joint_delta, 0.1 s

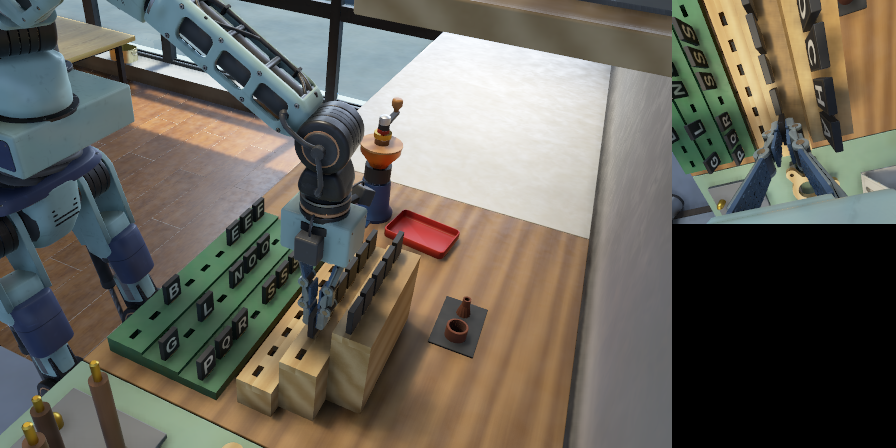R joints 24 58 27 70 -26 58 -84, 641 -94 146, 0 1 -100, 100 0 0, 8. Torso joints 428. Base. Camera 868 -623 714, -30 76 -58, 91 42 7

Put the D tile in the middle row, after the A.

R498508497500498492501492
